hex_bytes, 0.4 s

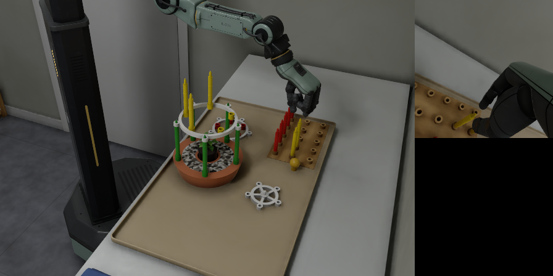R 280 748 1126, -1 100 0, 83 1 -56, 9, tips 19 36 149, 21 76 150, 8 53 89, -13 49 80. Base. Camera 907, 0 60 80, 100 0 0

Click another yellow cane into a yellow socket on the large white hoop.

81483A8528067FE7EFEC0800800800800800800800800800800800800800800800
